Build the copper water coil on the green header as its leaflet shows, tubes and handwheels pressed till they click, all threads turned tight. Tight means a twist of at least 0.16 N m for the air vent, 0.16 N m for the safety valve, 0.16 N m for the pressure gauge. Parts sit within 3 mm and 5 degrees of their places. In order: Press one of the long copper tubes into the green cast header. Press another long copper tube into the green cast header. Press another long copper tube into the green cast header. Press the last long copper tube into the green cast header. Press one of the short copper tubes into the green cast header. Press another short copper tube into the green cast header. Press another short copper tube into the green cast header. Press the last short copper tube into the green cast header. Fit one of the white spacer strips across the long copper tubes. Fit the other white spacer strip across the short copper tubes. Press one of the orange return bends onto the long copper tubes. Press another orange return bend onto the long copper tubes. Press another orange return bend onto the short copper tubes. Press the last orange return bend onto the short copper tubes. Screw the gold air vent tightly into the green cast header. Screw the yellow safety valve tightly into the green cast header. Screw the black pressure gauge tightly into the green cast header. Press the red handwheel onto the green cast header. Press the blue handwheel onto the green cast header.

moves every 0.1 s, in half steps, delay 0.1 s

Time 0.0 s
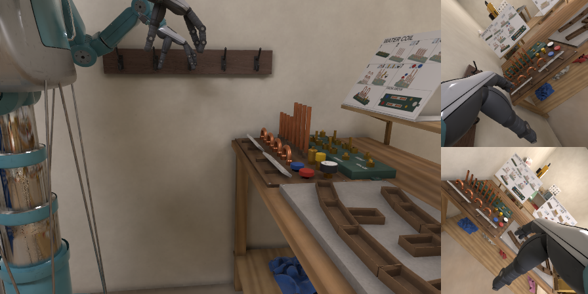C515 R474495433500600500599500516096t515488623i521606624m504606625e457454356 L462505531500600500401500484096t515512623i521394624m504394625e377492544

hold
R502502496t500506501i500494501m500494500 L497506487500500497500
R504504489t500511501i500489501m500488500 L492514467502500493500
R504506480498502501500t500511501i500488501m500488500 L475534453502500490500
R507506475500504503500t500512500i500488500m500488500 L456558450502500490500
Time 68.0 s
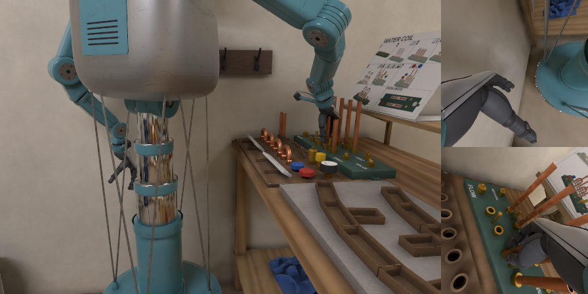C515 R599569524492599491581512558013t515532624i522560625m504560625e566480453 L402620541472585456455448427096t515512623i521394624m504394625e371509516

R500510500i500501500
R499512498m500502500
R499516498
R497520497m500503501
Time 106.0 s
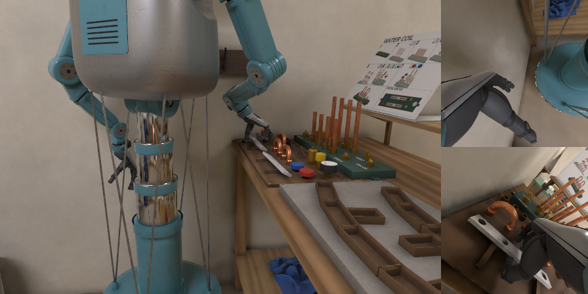C515 R540582556500600500599500510024t516520606i516574608m506543575e535506488 L402620541472585456455448427096t515512623i521394624m504394625e371509516

R500496500
R494494500
R493496498
hold
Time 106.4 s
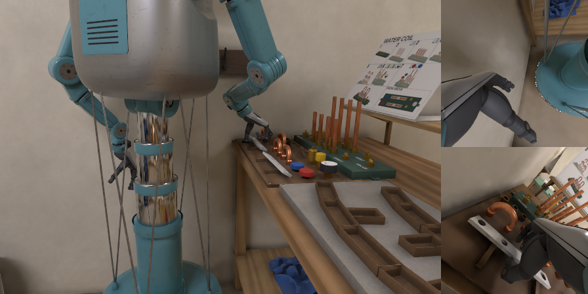C515 R540581556500600500599500510024t516520606i516574608m506543575e536506488 L402620541472585456455448427096t515512623i521394624m504394625e371509516

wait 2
R498498501
hold
R501502502
R506508500
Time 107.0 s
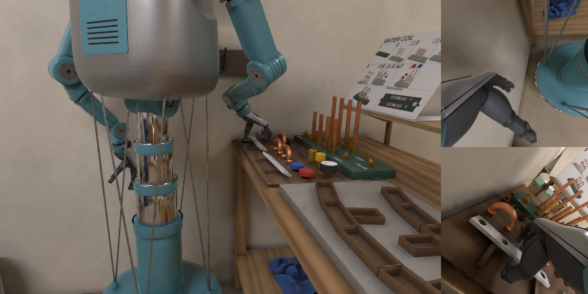C515 R539581556500600500599500510024t516520606i516574608m506543575e536506488 L402620541472585456455448427096t515512623i521394624m504394625e371509516

R508506501
R506500500
R500496500
R493494498
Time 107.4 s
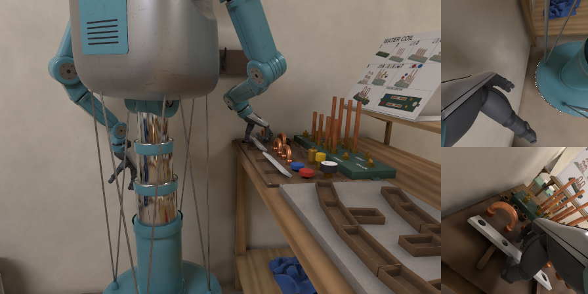C515 R540582556500600500599500510024t516520606i516574608m506543575e536506488 L402620541472585456455448427096t515512623i521394624m504394625e371509516

R493496498
hold
hold
R501504502t500502500i500497500
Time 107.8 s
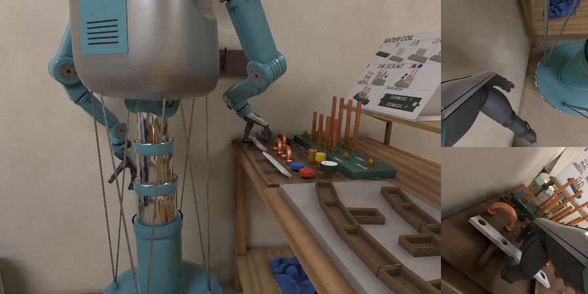C515 R539581556500600500599500510024t516520606i516574608m506543575e536506488 L402620541472585456455448427096t515512623i521394624m504394625e371509516

R504508502t500501500i500498499m500500499
R510506502500502497500t501503499i501496498m500500498
R511502501t500499500i500499500m499500500
R508500501500500500500t500502500i500497500m500500499
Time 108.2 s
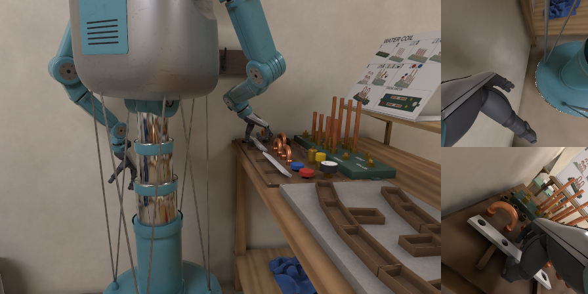C515 R541582556501600500600499510021t516521606i517571607m506543573e535507489 L402620541472585456455448427096t515512623i521394624m504394625e371509516

R503500500t500504499i500496499m500500497
Rt501501500i500501500m500500501
hold
Rt500499501
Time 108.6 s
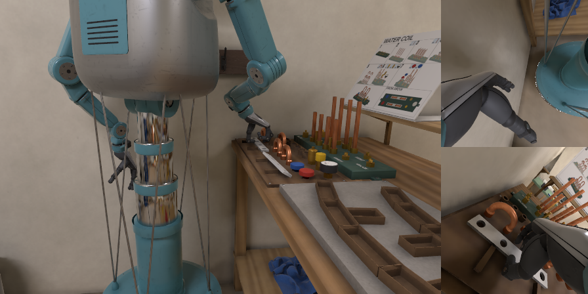C515 R541582556500600500600500510018t517523606i517569607m506543573e535506489 L402620541472585456455448427096t515512623i521394624m504394625e371509516

hold
hold
R497506500
R494512500
hold
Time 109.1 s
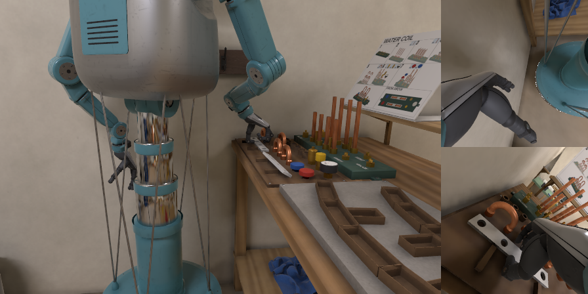C515 R541583556500600500600500510020t517523607i517571607m506543574e535506489 L402620541472585456455448427096t515512623i521394624m504394625e371509516

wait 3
Ri499500501
hold
hold
Ri500499500
hold
hold
Rt501505500i501495500
hold
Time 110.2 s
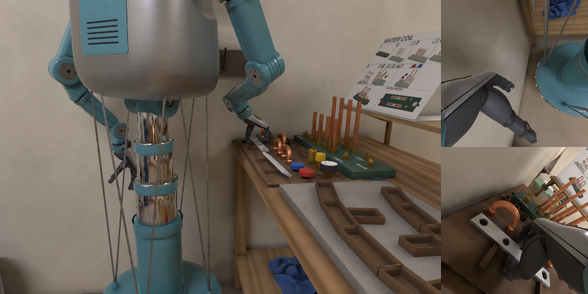C515 R541583557501600500599499510020t517523607i517571608m506543574e534507489 L402620541472585456455448427096t515512623i521394624m504394625e371509516

Ri500495500
Rt500501500i499500500
Rt500500499i500497499m500500499
Rt500503498i501494497m500500497
Rt500506497i501491496
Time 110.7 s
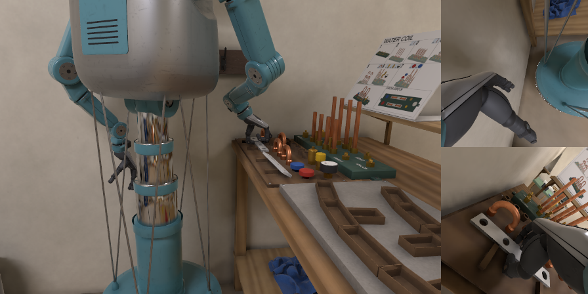C515 R541583557501600500599499510015t517526606i518568608m506543574e534507489 L402620541472585456455448428096t515512623i521394624m504394625e371509516

Rm500500497
Rt501508498i501492498m500500497
Rm500500497
R502504496t501508497m500500497
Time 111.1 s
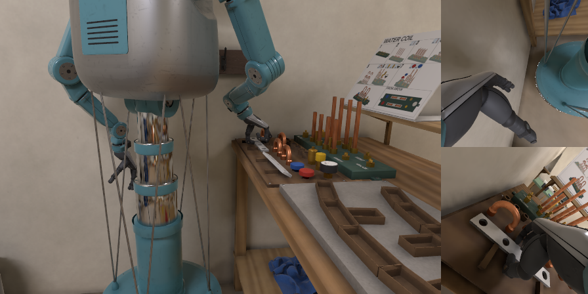C515 R540583557501600500599499510014t517526606i518567607m506543570e534507489 L402620541472585456455448428096t515512623i521394624m504394625e371509516

Rm500500497
hold
Rm501500497
hold
Rt500508497m500500497
hold
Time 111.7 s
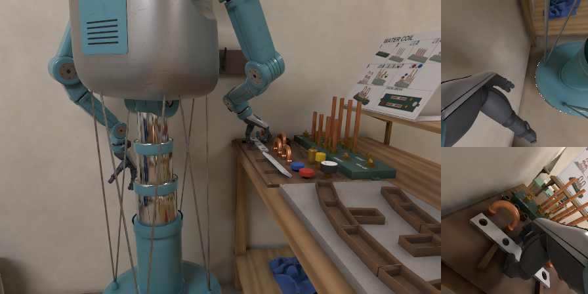C515 R540583556501600500599499510014t518526606i518567608m507543565e534507489 L402620541472585456455448427096t515512623i521394624m504394625e371509516

R502502499
R502496499m500502499
R502488499
R502480499t500507498
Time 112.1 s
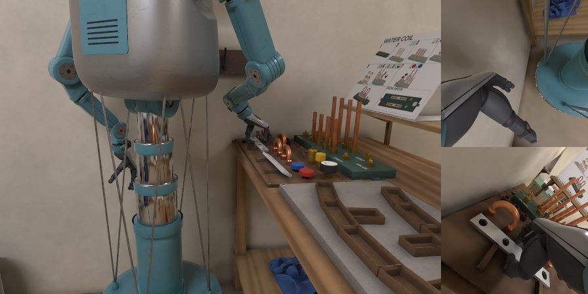C515 R541583556500600500599500510014t517526607i518567608m506545563e535507489 L402620541472585456455448427096t515512623i521394624m504394625e371509516

R500476500t500504498i500495498
R502464499t500503498i500496498
R507446499
R520424496t500504498i501495498
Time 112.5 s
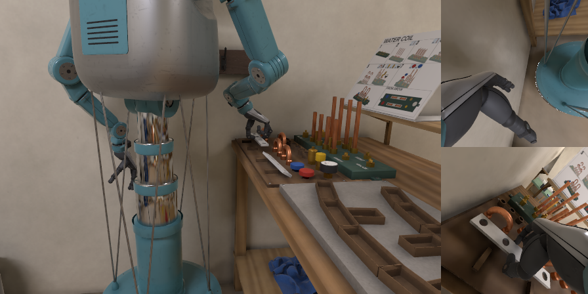C515 R541576556500600500600500510015t517526607i517567608m506545563e537506487 L402620541472585456455448428096t515512623i521394624m504394625e371509516

R533410489t500505498i501494498e549476480
R552410483t500506498i501493497e560468474
R567418479t500507498i501492497
R580428475t500508497i501491496
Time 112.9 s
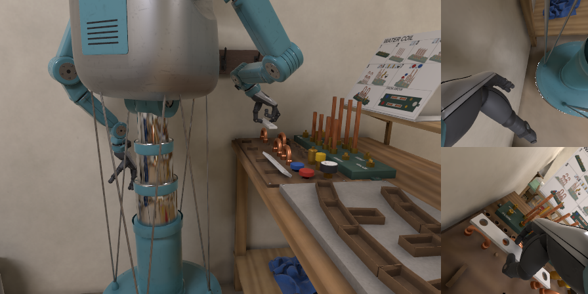C515 R549559553500600500599500510015t517526607i517567608m506545563e546502483 L402620541472585456455448428096t515512623i521394624m504394625e371509516

R587436472
R593446469t501509496i502490496
R597452468e548452458
R600458468e545450458
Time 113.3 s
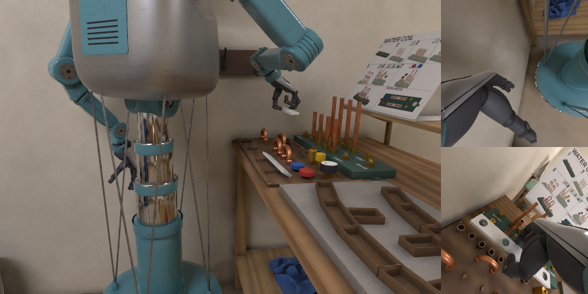C515 R568546548500600500599500510015t517526607i517567608m506545563e557494475 L402620541472585456455448427096t515512623i521394624m504394625e371509516

R600462468e539452460
R601466467
R603466468
R601466467
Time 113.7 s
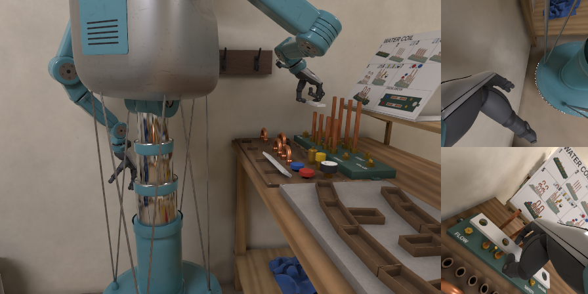C515 R589538541500600500600500510015t518526607i518567608m506545563e566484466 L402620541472585456455448428096t515512623i521394624m504394625e371509516

R601466467
R597470468
R587476472
R564492479
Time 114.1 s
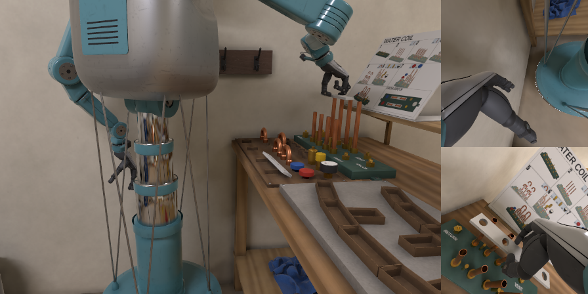C515 R609532535500600500600500510015t518526607i518567608m506545563e570476461 L402620541472585456455448427096t515512623i521394624m504394625e371509516

R541508486t500508497i501492497
R519512494t499505498i500494498
Rt499504498i500495498
hold
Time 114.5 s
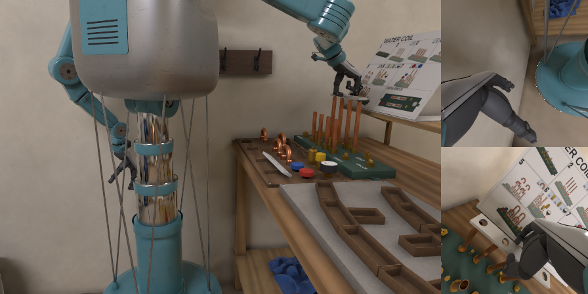C515 R617532532500600500599500510015t517526607i517567608m506545563e571474460 L402620541472585456455448427096t515512623i521394624m504394625e371509516

Rt500504498i501495498m500499501
hold
R500502500
R500504500503498500500
R500506500
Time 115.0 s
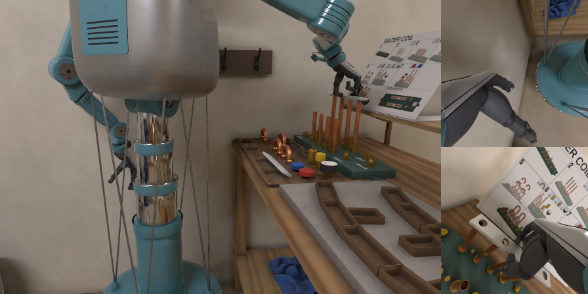C515 R617533532500600500599500510014t517526607i517567608m506544563e571475460 L402620541472585456455448427096t515512623i521394624m504394625e371509516

R500504500503500500500
R501502502
hold
hold
hold
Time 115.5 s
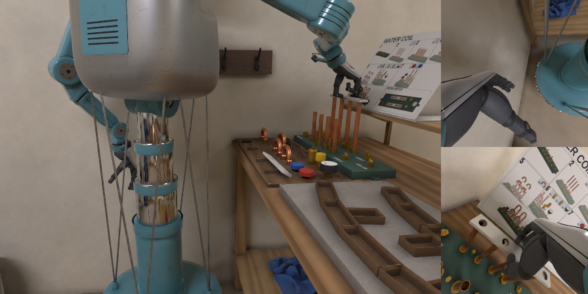C515 R617534533500600502599500510014t517526607i517567608m506544563e570475459 L402620541472585456455448427096t515512623i521394624m504394625e371509516

Rt500502499i500497499
R500498500t499500500i500499500
R500496500t500499500i500501500
R500490500t500498500i500502500
R500474500t500497500i500503500e507482496
R500458500t499495500i499505500m500499503
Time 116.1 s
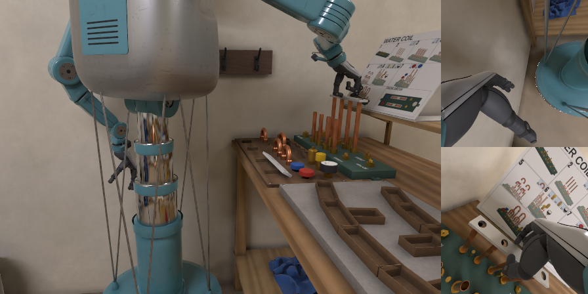C515 R617532533500600502599500510017t517525607i517568608m506544563e570475459 L402620541472585456455448427096t515512623i521394624m504394625e371509516

R500452500t499494500i499507500m500500506
R499456498m500500506
R499474498i500503499m500500506
R500490500m500500505
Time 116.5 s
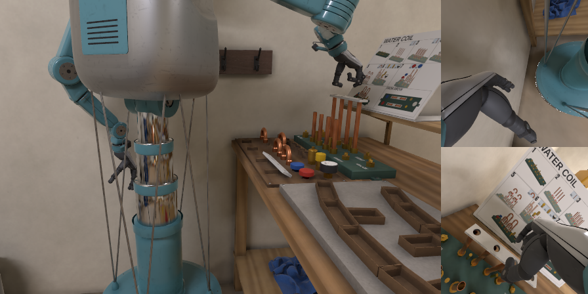C515 R617523532500600502599500511026t516519607i516575608m506544569e572470458 L402620541472585456455448427096t515512623i521394624m504394625e371509516

hold
Rm500500502
hold
Rt501500501i500501502m500500501
Rt502495508i500507510m499501512
Rt501486516i501518517m498514535
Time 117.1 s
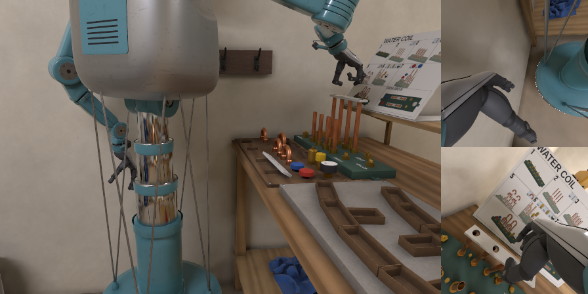C515 R617522532500600502599500510026t516518607i516576608m506544574e572470458 L402620541472585456455448427096t515512623i521394624m504394625e371509516

Rt500476515i503524514m498536547
Rt500475508i505518507m499557537
Rt499485502m500549517
Rt498492499i502504499m500529502
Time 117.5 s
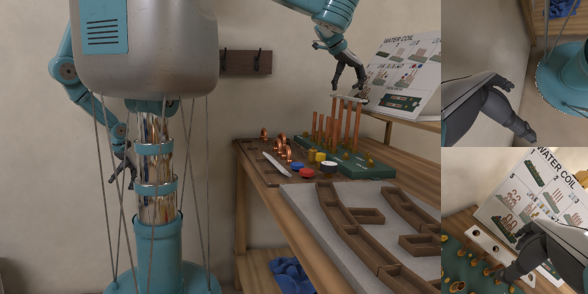C515 R617523532500600502599500510079t517495624i519602625m504576623e572470458 L402620541472585456455448427096t515512623i521394624m504394625e371509516

Rm500511499
hold
R500500497t500509501i500496500m500495500
R500500494503500500500t500511501i500490500m500488500
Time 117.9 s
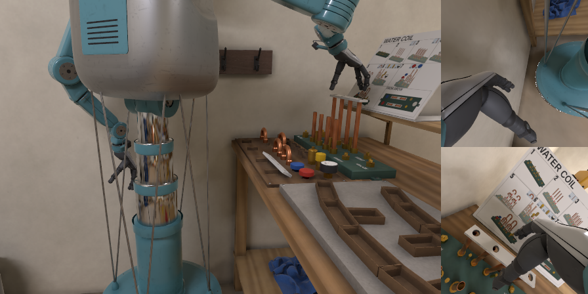C515 R617523532500600502599500510096t515488623i521604625m504606625e572470458 L402620541472585456455448427096t515512623i521394624m504394625e371509516

R502500490t500514501i500490500m500488500
R501502486504500499500t500513500i500493499m500488500
R501502483506500500500t500513500i500493499m500488500
R503502479507500499500t500513500i500489500m500488500
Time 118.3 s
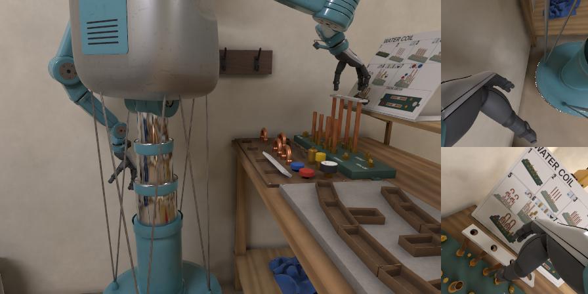C515 R617523531500600504599499510074t515503624i521592626m504592625e572469455 L402620541472585456455448427096t515512623i521394624m504394625e371509516

R501502477507500499500t500513500i500489500m500488500
R502502475507500499500i500488500m500489500
R502502472508500501500t500502500i500495500m500495500
R502504469510498499500t500502500i500495500m500496500
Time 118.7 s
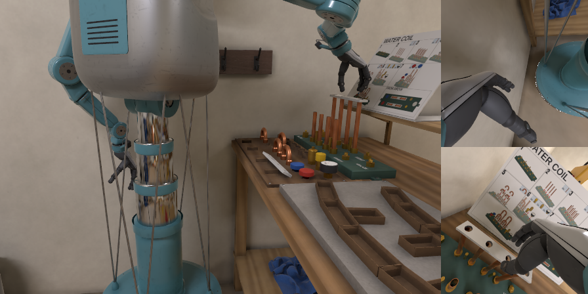C515 R618523526501600509599498510045t515518624i521579626m504577625e572466449 L402620541472585456455448427096t515512623i521394624m504394625e371509516

R502504469510498499500t500500499i500498500m500499500
R501502467511500501500t500506499i500495499m500497499
R502502466511500501500t500499500i500499500m500499500
R503504468510500499500t500505500i500496500m500498500
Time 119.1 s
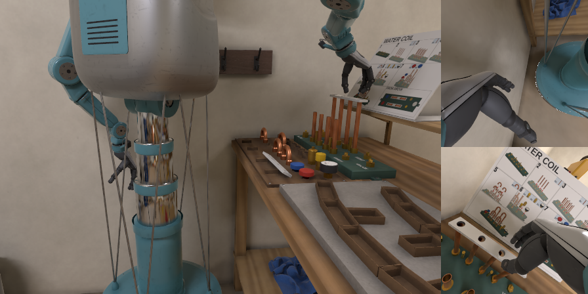C515 R618524520501599516599497511039t515520624i521574625m504574625e572459441 L402620541472585456455448427096t515512623i521394624m504394625e371509516

R503504470510500499500t500499500i501501500m500501500
R503502473510500499500
R503502476507500499500t500498500m500501500
R501502477507500499500
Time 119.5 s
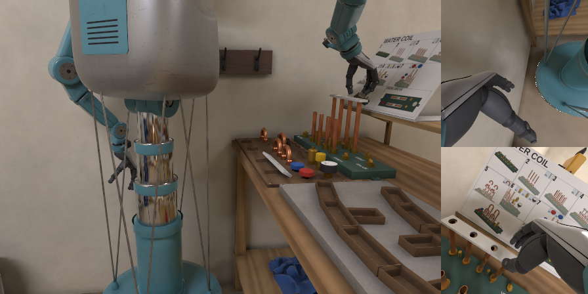C515 R619524514501597524599496511037t515521624i521573625m504573625e571451436 L402620541472585456455448427096t515512623i521394624m504394625e371509516

R501502480506500500500
R501502483506500500500
R499502487
R501500489503500500500
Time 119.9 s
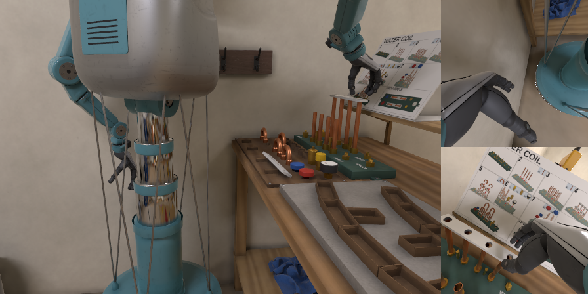C515 R619525510502596528599495510038t515520624i522574625m504574625e570445434 L402620541472585456455448427096t515512623i521394624m504394625e371509516

R501502492
hold
R500500500
hold
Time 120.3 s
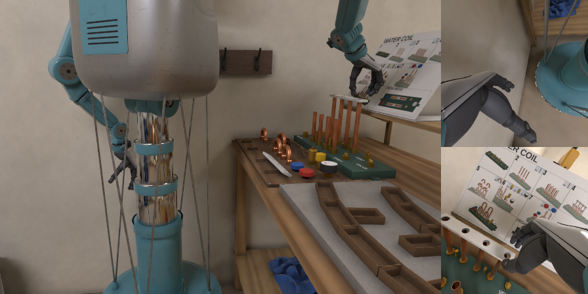C515 R619525508501596529599495510038t515520624i522574625m504574625e570443433 L402620541472585456455448427096t515512623i521394624m504394625e371509516

hold
R500516500502500499500
R500530500t500502500i500498500m500498500
R502532499t500504500i500496500m500495500
R502522499
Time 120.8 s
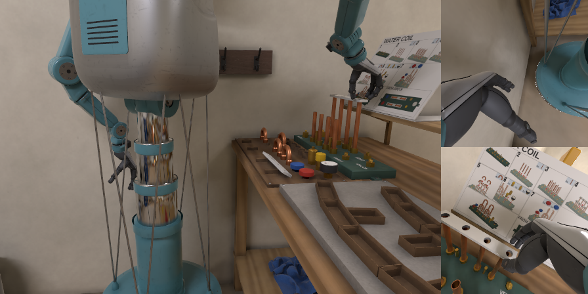C515 R619529509502595530599495510036t515521624i522573625m504573625e570445434 L402620541472585456455448427096t515512623i521394624m504394625e371509516

R500512500t500503500i500496500m500495500
Rt500503500i500496500m500495500
Ri500496500
Rt500499500i500501500m499500500
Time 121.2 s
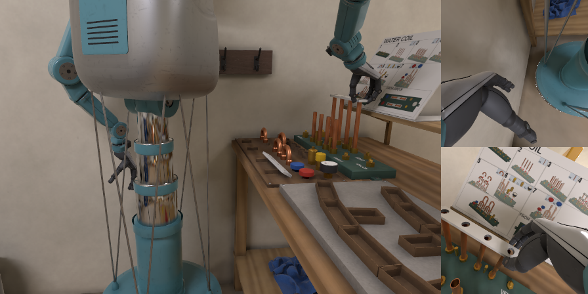C515 R619531509502595530599495510028t516524624i522568625m504567625e570448434 L402620541472585456455448427096t515512623i521394624m504394625e371509516

Rt500506499i499498499m500499499
Rt501512497i499494498m500497498
Rt501516496i499490498m500495498
Ri500491498
Ri500491498m500494499
Rt501515496i500490497
Rm501494498
hold
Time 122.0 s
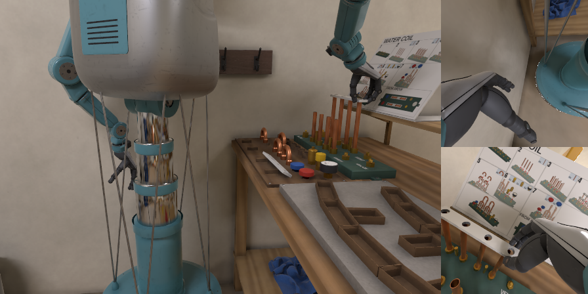C515 R619531508502595530599495510025t516526624i521566625m504566625e570448434 L402620541472585456455448427096t515512623i521394624m504394625e371509516

R500500503500498500500
R500498506
R499498508499498498500
R501498507
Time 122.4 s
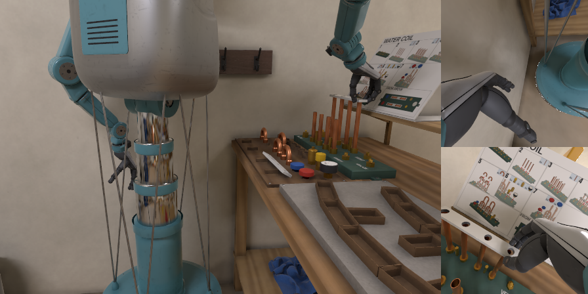C515 R619531509502595530599495511025t515526624i521566625m505566625e570448434 L402620541472585456455448427096t515512623i521394624m504394625e371509516

hold
R500502500
R498506501
R500510500
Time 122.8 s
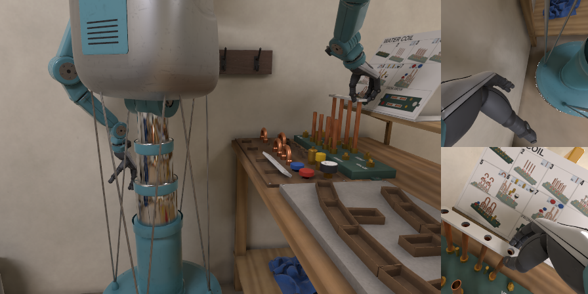C515 R619531510502596529599494512025t515526624i521566625m505566625e570449434 L402620541472585456455448427096t515512623i521394624m504394625e371509516

R500510500
R500510500
R500508500
R500506500
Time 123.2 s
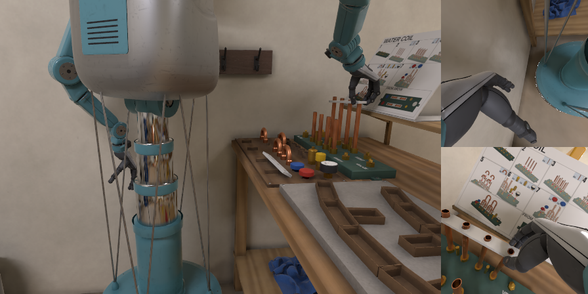C515 R619533510502596529599494512025t516526624i521566625m505566625e570451435 L402620541472585456455448427096t515512623i521394624m504394625e371509516

hold
hold
hold
R500522500
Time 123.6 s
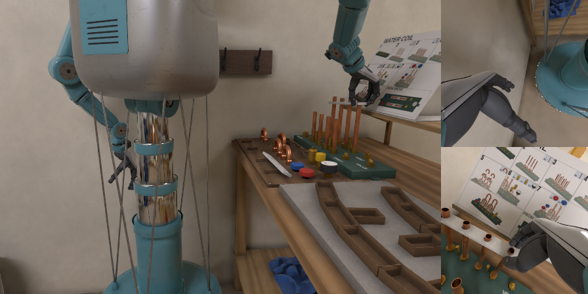C515 R619533510502596529599494512025t516526624i521566625m505566625e570452435 L402620541472585456455448427096t515512623i521394624m504394625e371509516

R500544500
R499560498
R500562500
R500564500
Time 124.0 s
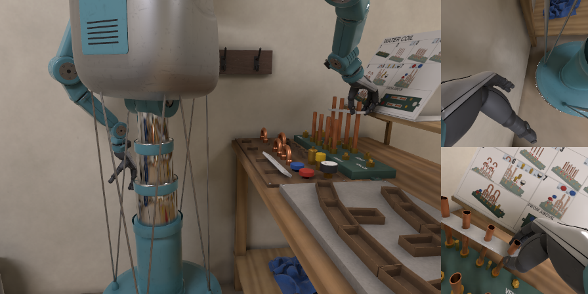C515 R619543510502596529599494512025t516526624i521566625m505566625e570458436 L402620541472585456455448427096t515512623i521394624m504394625e371509516

R500564500
R499562498
R499558498
R500544500
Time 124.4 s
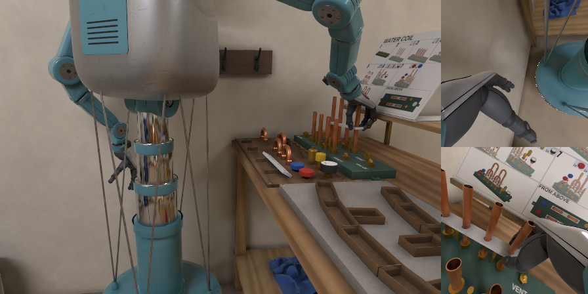C515 R619556510502596529599494512025t516526624i521566625m505566625e567469439 L402620541472585456455448427096t515512623i521394624m504394625e371509516

R500532500
R500522500
R500516500
R500510500
